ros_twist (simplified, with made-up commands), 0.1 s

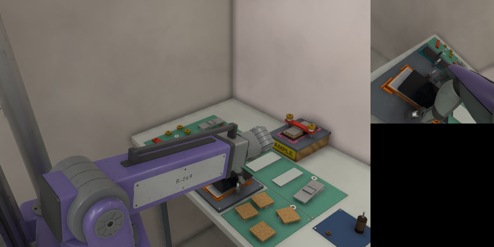R 495 283 35, 1 0 -100, -23 97 0, 37, tips 15 6 122, 15 81 123, 7 35 83, -9 30 75, -18 32 67. Base. Camera 96 -514 766, 26 83 -50, 94 -34 -7

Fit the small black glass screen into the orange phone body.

twist: {linear: {x: 0.002, y: -0.003, z: -0.020}, angular: {x: -0.01, y: 0.01, z: 0.09}}
gripper: {position: 0.034}
thumb: {thumb_x: 0.000, thumb_y: 0.000, thumb_z: 0.000}
index: {index_x: 0.000, index_y: 0.000, index_z: 0.000}
middle: {middle_x: 0.000, middle_y: 0.000, middle_z: 0.000}
ring: {ring_x: 0.000, ring_y: 0.000, ring_z: 0.000}
little: {little_x: 0.000, little_y: 0.000, little_z: 0.000}
cmd_vel: {linear: {x: 0.000, y: 0.000}, angular: {z: 0.00}}
